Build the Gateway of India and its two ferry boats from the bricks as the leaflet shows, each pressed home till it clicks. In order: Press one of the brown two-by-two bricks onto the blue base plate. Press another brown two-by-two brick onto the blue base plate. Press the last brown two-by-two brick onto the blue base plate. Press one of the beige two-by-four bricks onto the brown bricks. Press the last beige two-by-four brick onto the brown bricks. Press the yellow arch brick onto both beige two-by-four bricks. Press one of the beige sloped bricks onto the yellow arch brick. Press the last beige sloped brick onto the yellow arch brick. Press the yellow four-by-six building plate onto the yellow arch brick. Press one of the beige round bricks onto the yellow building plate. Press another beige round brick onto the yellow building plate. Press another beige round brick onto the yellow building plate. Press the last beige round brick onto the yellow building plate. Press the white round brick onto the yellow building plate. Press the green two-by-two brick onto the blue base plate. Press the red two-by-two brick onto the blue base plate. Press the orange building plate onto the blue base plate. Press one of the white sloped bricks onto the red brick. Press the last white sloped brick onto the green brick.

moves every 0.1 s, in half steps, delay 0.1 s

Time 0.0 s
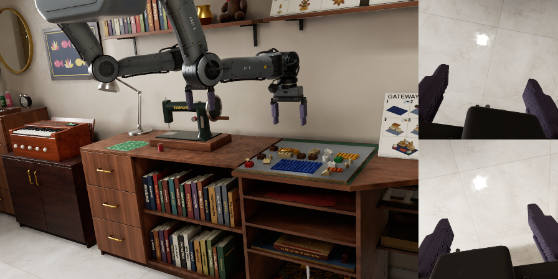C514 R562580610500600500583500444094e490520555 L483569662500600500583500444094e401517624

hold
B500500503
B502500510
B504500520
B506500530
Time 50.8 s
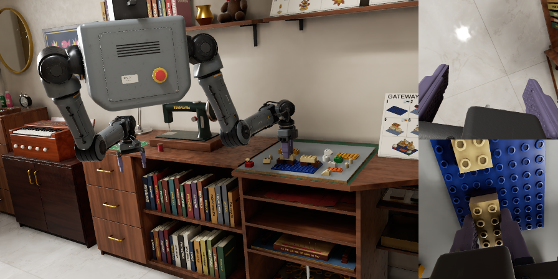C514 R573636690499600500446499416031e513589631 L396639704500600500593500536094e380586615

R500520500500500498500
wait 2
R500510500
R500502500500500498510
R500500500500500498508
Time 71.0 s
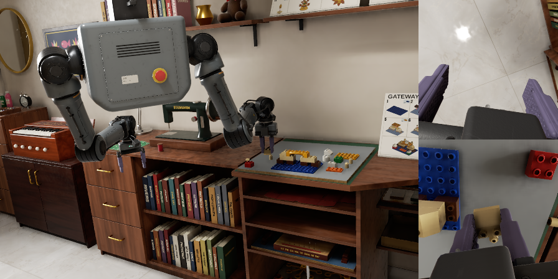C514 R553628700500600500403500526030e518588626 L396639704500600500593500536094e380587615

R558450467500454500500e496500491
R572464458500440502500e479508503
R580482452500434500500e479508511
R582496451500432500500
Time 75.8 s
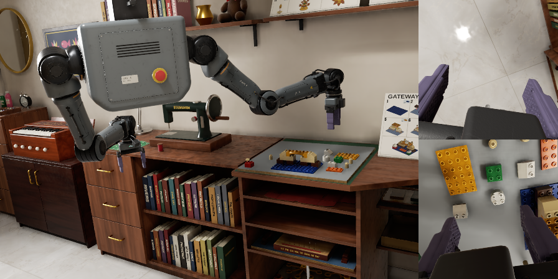C514 R629604694499600500444499417076e549561655 L396639704500600500593500536094e380587615

R557466535
R541474525
R522488512
hold
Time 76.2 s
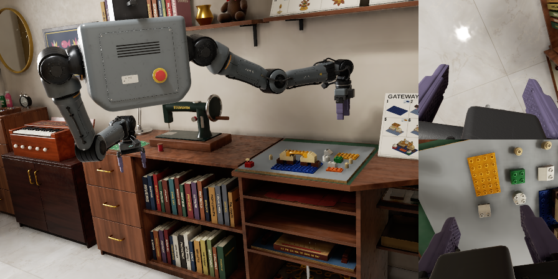C514 R639598699500600500444500417076e557545661 L396639704500600500593500536094e380587615

hold
hold
hold
R500506500e500508500 L502508500e500506500
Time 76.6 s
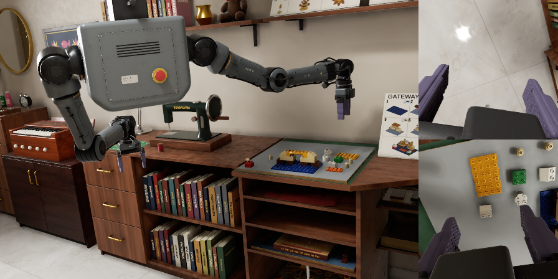C514 R638599699500600500444500417076e557545661 L396639704500600500593500536094e380587615

R500518500e500520500 L500520500e500518500
R500532500e500532500 L498530500e500532500
R500542500e500540500 L498540500e500540500
R500550500e500542500 L500550500e500542500
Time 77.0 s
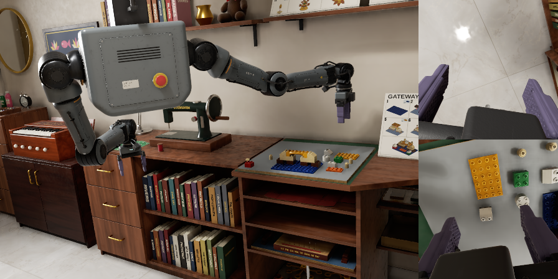C514 R638605699500600500444500417076e557552661 L396646704500600500593500536094e380593615

R500550500e500542500 L500550500e500542500
R500546500e500542500 L500546500e500542500
R500540500e500542500 L500542500e500542500
R500538500e500542500 L500540500e500542500
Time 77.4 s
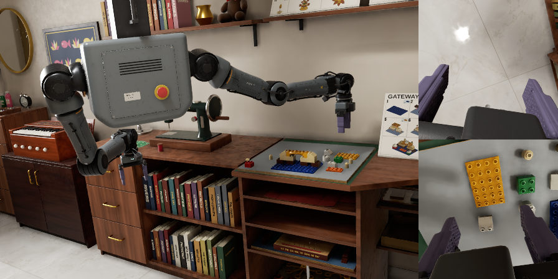C514 R638616699500600500444500417076e557561661 L396656704500600500593500536094e380602615

R500540500e500542500 L500538500e500542498
R500542500e500540500 L502540500e500542498
R500540500e500540500 L500540500e500540500
R500538500e500540500 L500540500e500540500
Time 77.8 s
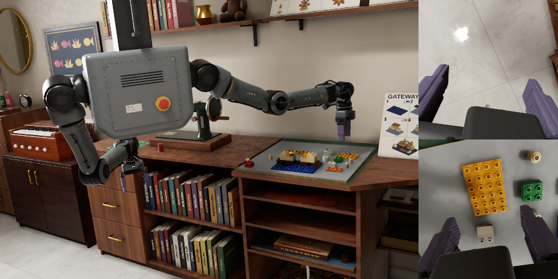C514 R638625699500600500444500417076e556570661 L396665704500600500593500536094e380612615

R500540500e500540500 L500540500e500540500
R500540500e500540500 L500538500e500540500
R500536500e500540500 L500536500e500540500
R500528500e500540498 L502528500e502540500
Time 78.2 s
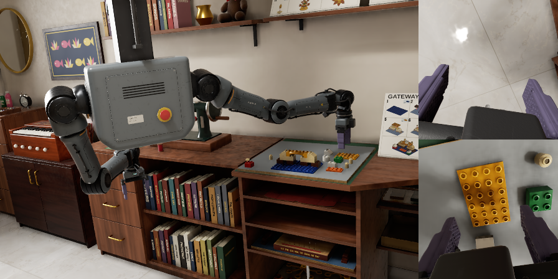C514 R638634699500600500444500417076e556579661 L396674704500600500593500536094e380621615

R500518500e500528498 L500518500e502528500
L500506500
hold
hold
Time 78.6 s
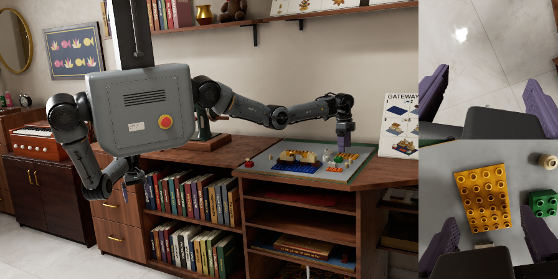C514 R638636699500600500444500417076e557583661 L396676704500600500593500536094e380624615

hold
hold
R500518500
R502534500
R502540500
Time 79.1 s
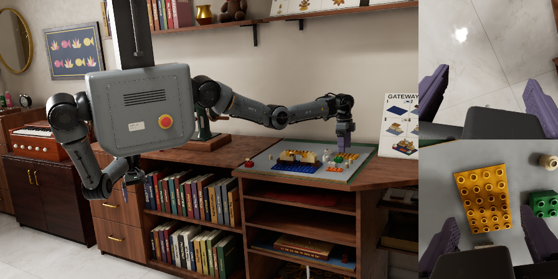C514 R638639699500600500444500417076e557583661 L396676704500600500593500536094e380624615

R502536500
R500522500
hold
hold
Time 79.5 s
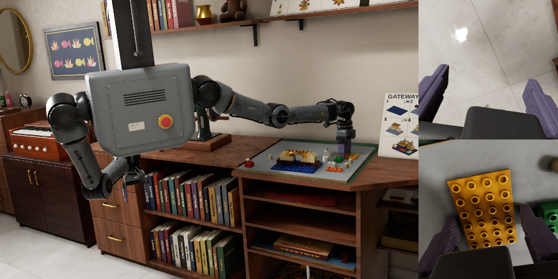C514 R639645699500600500444500417076e557582662 L396676704500600500593500536094e380624615

R500500500500500500460
R500500500500500500460
R500500500500500500460
hold
hold
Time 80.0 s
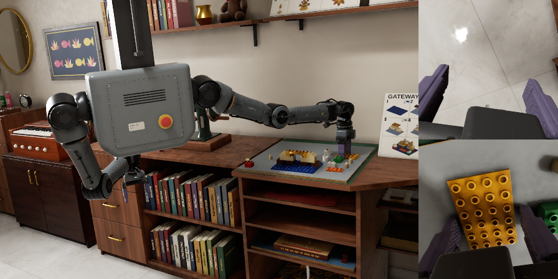C514 R639645699500600500444500417063e557582662 L396676704500600500593500536094e380624615

R500500500500500500460
R500500500500500500490
R500500500500500500490
R500500500500500500490
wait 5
R500498500 L500498500
R500488500e500486500 L500488500e500488500
R500474500e500472500 L500474500e500474500
R502462500e500462500 L500462500e500464500
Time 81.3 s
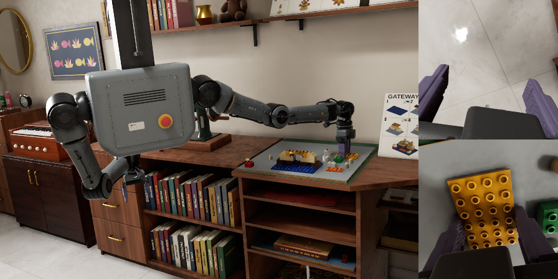C514 R639643699500600500444500417063e557579662 L396674704500600500593500536094e380621615

R500454500e500462498 L500454500e500462500
R500450500e500462498 L500450500e500460500
R500456500e500460500 L500456500e500460500
R500460500e500460500 L500462500e500460500
